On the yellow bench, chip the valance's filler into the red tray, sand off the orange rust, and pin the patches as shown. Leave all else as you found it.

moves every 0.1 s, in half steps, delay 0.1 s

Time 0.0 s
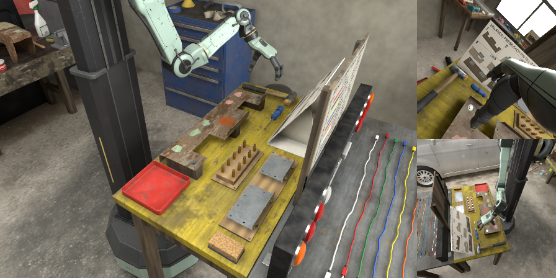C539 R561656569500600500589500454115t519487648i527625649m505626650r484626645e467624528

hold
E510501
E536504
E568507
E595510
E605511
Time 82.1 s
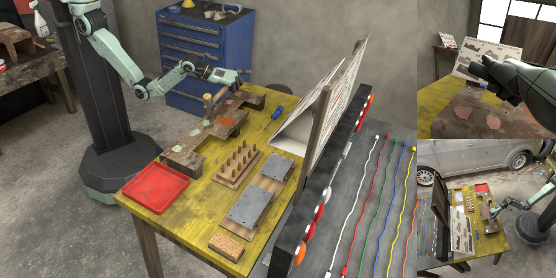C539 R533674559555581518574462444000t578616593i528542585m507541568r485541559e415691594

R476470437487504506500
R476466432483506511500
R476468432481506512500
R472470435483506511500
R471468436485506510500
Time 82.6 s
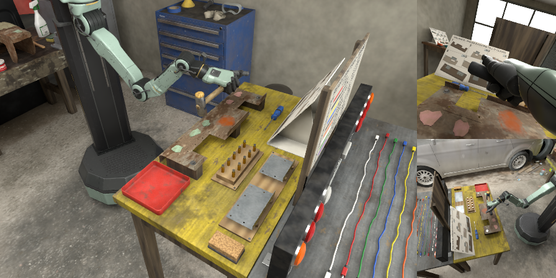C539 R527667541554584509572459444000t578616593i528542585m507541568r485541559e415687586

R476474447487506509500
R483480466488504508500
R490490485
hold
hold
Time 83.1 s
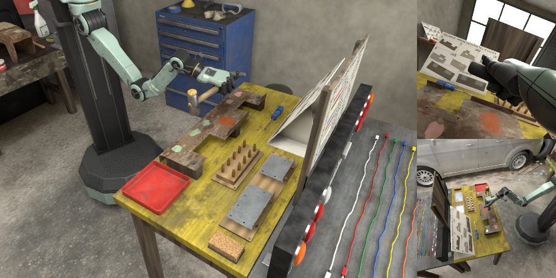C539 R522663531552585502571458444000t578616593i528542585m507541568r485541559e415683581

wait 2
R491622541540500515500
R482722576577500520500
R493574523520500509500
R508356450447502496500t499500501
R505440475485500491500
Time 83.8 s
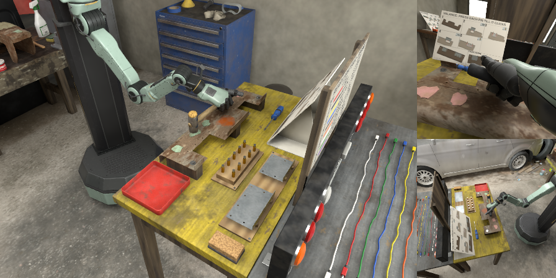C539 R520683539544588520574478436000t578616594i528542585m507541569r485541559e411689584

R485634547555500505500t502498502
R493598533535500503500
R510378456457502492500t501498502
R509408466475500487500t499499501
R487596535543500504500t501497502
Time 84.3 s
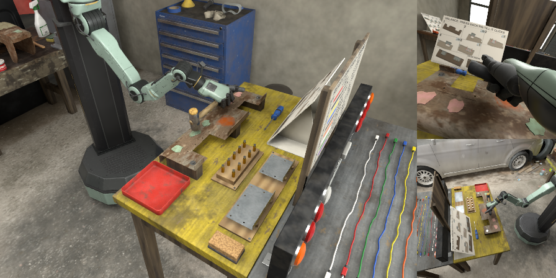C539 R522676535547587513573469439000t578617593i528542585m507541569r484541560e413687583

R487624544543500508500t502498502
R507422474469502496500
R513384461464500488500t500500501
R491552520524500501500t501498503
R485642550551500510500
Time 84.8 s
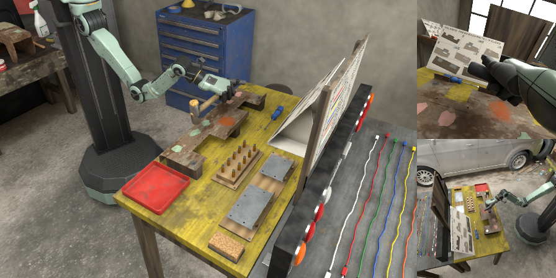C539 R522671534549587511573466440000t579616593i528542584m507541568r484541559e414685582

R502472489487502499500
R511368455456500490500
R498510504511500498500
R484650553556502509500
R499520506503502501500
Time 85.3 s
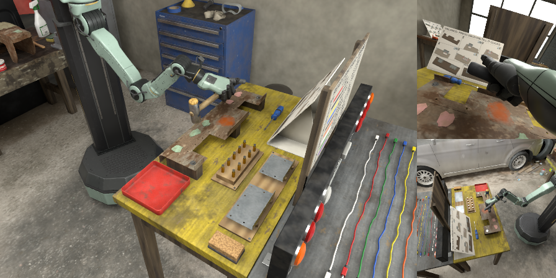C539 R521676536547586518574472438000t579616594i528542584m507541568r484541559e412687582

R513354454451502491500
R504474491497500492500
R483650551558500508500
R496560519521500503500
R512354452451502491500
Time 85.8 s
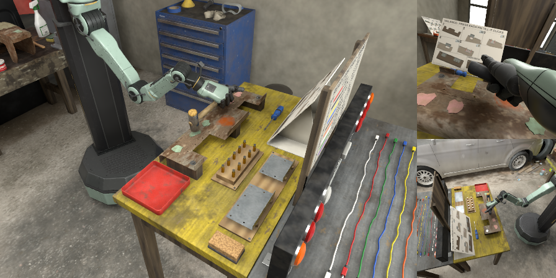C539 R520687540546585526574480436000t579616595i528542587m507541568r485541558e410690584

R507440477485500488500
R483632548554500506500
R491596534534500505500t501498501
R511376457454502491500
R512408466473500487500t500499501
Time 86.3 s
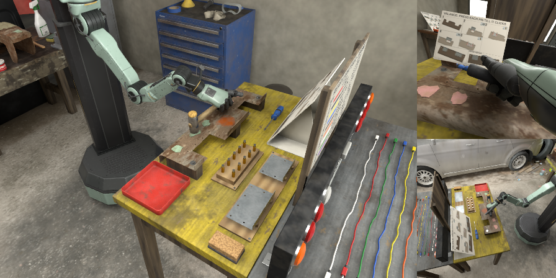C539 R520685539543587523574480436000t578616595i528542585m507541569r484541559e411689584

R487596535543500504500t503497502
R487622544545502507500
R509418473468502494500
R513384461462500489500t500499500
R490550518524500501500t502497502
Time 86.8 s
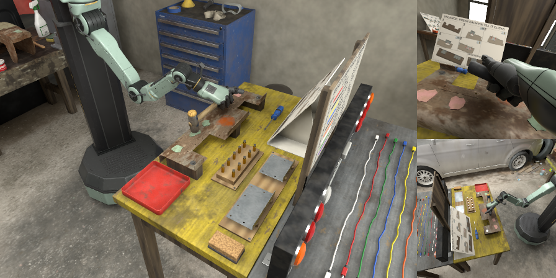C539 R521678536547587516573472438000t577617593i529542585m507541569r484541560e412688583

R485640550550500508500
R505470490487500499500
R513366456456500490500t499500501
R498508504510502496500t502498503
R484650553556502509500
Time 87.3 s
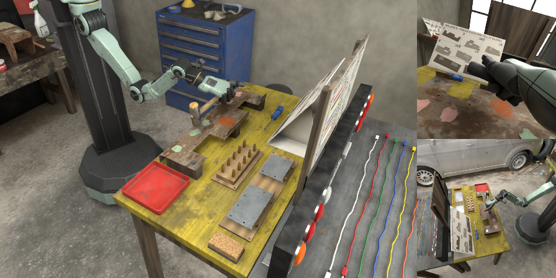C539 R522671533549587510573466441000t578616593i528542584m507541568r484541559e414686582

R499518506504502502500
R512356452451502491500t498500501
R502474489497500492500t501498502
R483646551558500508500
R497560521520502501500
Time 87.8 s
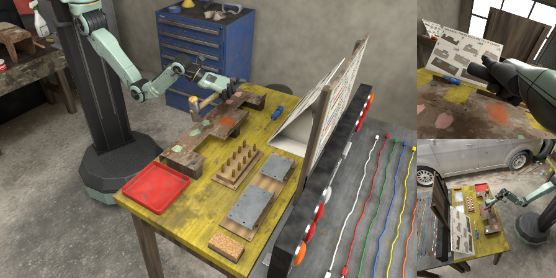C539 R521674535548587515573470439000t578616594i528542584m507541568r484541558e413686582

R513356454450502492500t499500501
R507440477485500488500t500499501
R482632547557502504500t501498502
R491596534535502503500
R511376457455502493500
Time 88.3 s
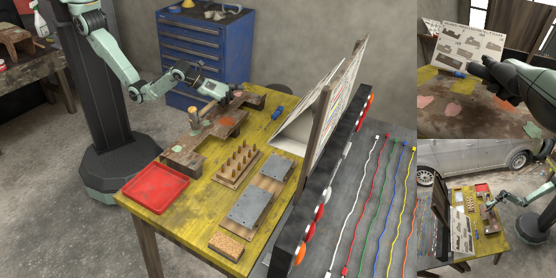C539 R520685539547584527574480435000t578616594i528542586m507541568r485541558e410690584

R511410465474500486500t500499501
R487598535546500501500t502498502
R494646565554502506500
R527482530492502498500
R539414513476502485500
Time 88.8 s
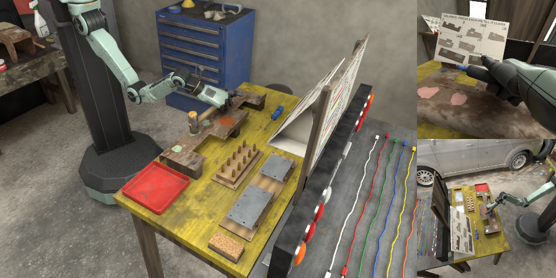C539 R520686541544586526574482435000t579615595i528542587m507541568r485541558e410689584

R519434500485502488500
hold
hold
R503496501497500502500
R501496502
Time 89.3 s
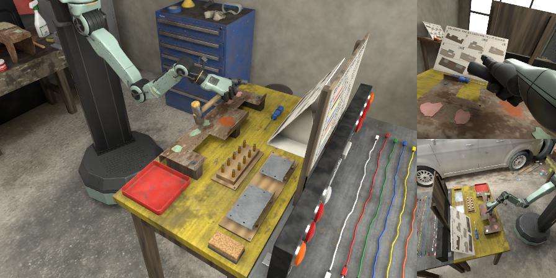C539 R525675542550585517572470437000t579616594i528542585m507542569r484541559e413688585

hold
R489482490493498507500
R480460472489496512500
R471444459486496516500
R469442456487496518500
